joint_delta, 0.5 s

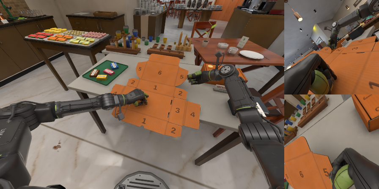R joints 57 29 -26 57 76 -69 64, 676 -205 889, 8 94 -32, 76 -27 -59, 0, tips 21 44 80, 17 49 125, 6 43 74, -10 40 66, -23 39 59. L joints 66 48 -90 105 42 -2 28, 501 24 818, 32 -53 -78, -41 66 -62, 0, tips 21 -44 80, 19 -41 122, 6 -44 74, -10 -41 66, -22 -38 60. Torso joints 312. Base. Head 6 45. Camera 99 8 1284, 70 7 -71, 10 -99 0

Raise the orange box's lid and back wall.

R517487504460507508459500t500500499i500499499m500500500r500500499l500500500 L516472469447505524502500t500500500i498489504m500500500r500500500l501499500 B500500500 E500500
